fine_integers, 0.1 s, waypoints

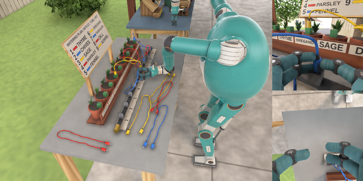R 367 -422 222, -2 1 -100, 1 100 1, 26, tips 0 -22 129, 12 21 130, -12 21 131. L 568 60 67, 91 41 0, 41 -91 0, 7, tips 0 12 128, 12 -11 130, -12 -12 130. Base. Camera 196 1203 933, 25 -72 -65, -96 -25 -8
36694,-42194,22209,-124,-31198,-90,2624,0,-2208,12946,1151,2122,13030,-1152,2131,13068,56815,6033,6678,-19839,-4262,-19932,662,0,1216,12842,1151,-1083,13003,-1152,-1227,12998,0,0,0

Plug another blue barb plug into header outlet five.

36852,-42239,22436,-121,-31230,-85,2721,0,-2202,12947,1152,2219,13034,-1152,2186,13110,56639,5974,6269,-19911,-4210,-20035,0,0,-383,11670,1152,238,12199,-1151,171,12183,5,84,2
